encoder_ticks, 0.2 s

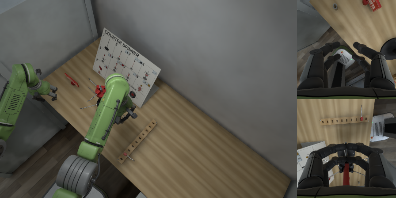R joints -14 19 63 21 124 136 -28, 594 -94 1078, -2 -9 -100, -98 17 1, 0, tips 18 -8 130, 18 7 130, -18 7 130, -18 -7 130. L joints 15 -13 55 68 128 134 -115, 485 314 988, 7 6 -100, 64 -77 0, 31, tips 18 24 147, 18 -23 147, -18 -24 147, -18 24 147. Torso joints 847. Base. Camera 354 -302 1938, 40 17 -90, 54 -84 8
1892,2269,2770,2290,3462,3590,1725,0,18,-8,130,18,7,130,-18,7,130,-18,-7,130,2215,1897,2674,2826,3508,3568,739,31,18,24,147,18,-23,147,-18,-24,147,-18,24,147,847,0,0,2048

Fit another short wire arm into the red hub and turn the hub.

1846,2381,2735,2226,3421,3639,1732,0,19,0,124,18,-6,121,-18,-4,124,-18,4,123,2216,1897,2674,2826,3509,3568,739,32,18,23,146,18,-23,146,-18,-23,146,-18,24,146,847,0,0,2048
